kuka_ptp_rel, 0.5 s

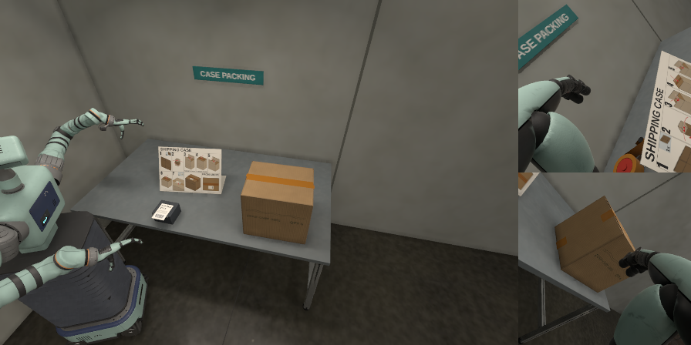R joints 80 106 -82 139 39 -34 71, 467 -272 283, 43 1 -91, 78 50 37, 81, tips 13 -31 89, 18 110 89, 3 110 91. L joints -32 84 69 124 96 -83 70, 401 475 422, 34 1 -94, -88 -34 -32, 81, tips 13 31 89, 18 -110 90, 4 -111 90. Torso joints 219. Base. Camera 870 -894 1157, 16 75 -64, 98 -21 0

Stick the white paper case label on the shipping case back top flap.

R: PTP_REL {A1 -1.88, A2 -6.40, A3 1.41, A4 0.16, A5 -4.68, A6 0.10, A7 3.72}
R: SET_thumb({thumb_x 0.5, thumb_y 10.4, thumb_z 9.4})
R: SET_index({index_x -0.2, index_y -10.8, index_z 8.2})
R: SET_middle({middle_x 0.2, middle_y -10.9, middle_z 9.8})
L: PTP_REL {A1 0.00, A2 0.12, A3 -0.07, A4 -0.04, A5 -0.05, A6 0.04, A7 0.07}
